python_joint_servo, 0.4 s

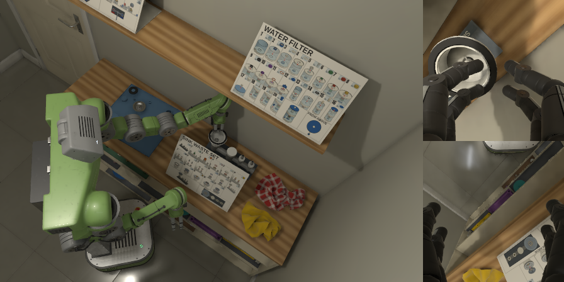R joints -11 -54 94 79 105 164 27, 363 -141 200, 0 0 -100, 0 100 0, 126, tips 18 -74 147, 18 74 147, -18 74 147, -18 -74 147. L joints 12 54 5 50 126 139 23, 670 319 197, 0 0 -100, 4 100 0, 25, tips 19 21 147, 18 -20 147, -18 -20 147, -18 20 146. Torso joints 777. Base. Camera 274 -549 1775, 19 43 -88, 97 -20 12
right.servo_j([-0.200, -0.945, 1.639, 1.376, 1.837, 2.869, 0.467])
right.gripper.move(0.126)
right.move_thumb(0.018, -0.074, 0.147)
right.move_index(0.018, 0.074, 0.147)
right.move_middle(-0.018, 0.074, 0.147)
right.move_ring(-0.018, -0.074, 0.147)
left.servo_j([0.202, 0.939, 0.090, 0.868, 2.207, 2.430, 0.400])
left.gripper.move(0.025)
left.move_thumb(0.019, 0.021, 0.147)
left.move_index(0.018, -0.020, 0.147)
left.move_middle(-0.018, -0.020, 0.147)
left.move_ring(-0.018, 0.020, 0.146)
torso.move(0.777)
base.move(0.000, 0.000, 0.000)

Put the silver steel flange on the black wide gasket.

right.servo_j([-0.201, -0.947, 1.639, 1.378, 1.837, 2.869, 0.467])
left.servo_j([0.271, 0.569, 0.462, 1.019, 1.881, 2.822, 0.006])
left.gripper.move(0.077)
left.move_thumb(0.019, 0.049, 0.147)
left.move_index(0.018, -0.049, 0.147)
left.move_middle(-0.018, -0.049, 0.147)
left.move_ring(-0.018, 0.049, 0.146)
